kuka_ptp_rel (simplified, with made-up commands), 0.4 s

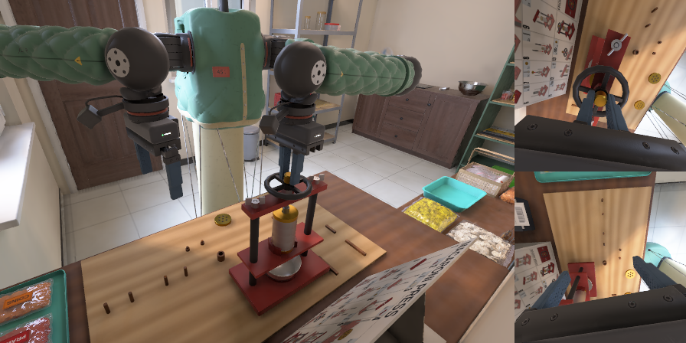R joints 98 57 -94 108 94 -91 117, 754 -320 316, 0 0 -100, -92 -40 0, 110. L joints 88 20 -83 91 87 -96 -2, 803 -67 303, 1 0 -100, -95 -30 -1, 21. Torso joints 731. Base. Camera 1212 -307 571, -81 33 -49, 36 93 3

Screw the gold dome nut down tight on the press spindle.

R: PTP_REL {A1 0.16, A2 0.01, A3 0.08, A4 0.01, A5 0.13, A6 -0.17, A7 0.01}
L: PTP_REL {A1 0.70, A2 0.12, A3 -0.73, A4 0.06, A5 0.77, A6 0.75, A7 -48.03}
L: GRIP(0.0)
SET_torso({t1 -2.4})
